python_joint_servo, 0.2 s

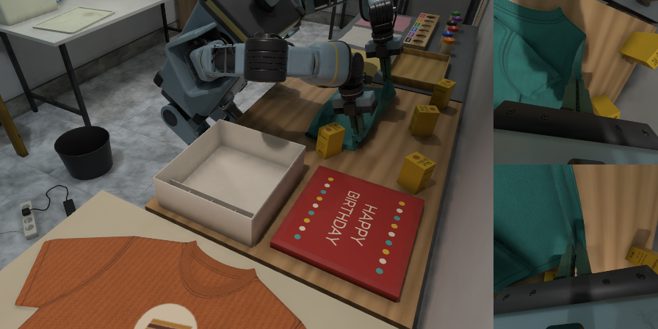R joints 151 31 -117 111 -94 66 -9, 553 -130 47, 34 0 -94, 94 -1 34, 5. L joints 148 40 -103 111 89 -79 -20, 551 168 107, 32 -1 -95, 95 -1 32, 3. Torso joints 264. Base. Camera 714 -1099 683, -38 67 -64, 87 49 0
right.servo_j([2.642, 0.536, -2.043, 1.936, -1.648, 1.149, -0.166])
right.gripper.move(0.005)
left.servo_j([2.581, 0.703, -1.790, 1.935, 1.550, -1.373, -0.349])
left.gripper.move(0.003)
torso.move(0.264)
base.move(0.000, 0.000, 0.000)

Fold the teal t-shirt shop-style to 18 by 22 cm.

right.servo_j([2.624, 0.558, -2.020, 2.003, -1.742, 1.173, -0.089])
right.gripper.move(0.007)
left.servo_j([2.609, 0.741, -1.807, 2.069, 1.499, -1.366, -0.248])
left.gripper.move(0.000)
